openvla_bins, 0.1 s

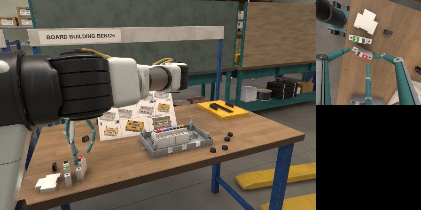R -294 180 813, 4 95 31, -10 -30 95, 65, tips 0 -72 199, 20 11 200, -20 11 200. Base. Camera 497, -3 -95 -30

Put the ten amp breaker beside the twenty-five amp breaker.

128 131 129 128 128 128 95 128 128 128 128 128 128 128 128 128 128 128 128
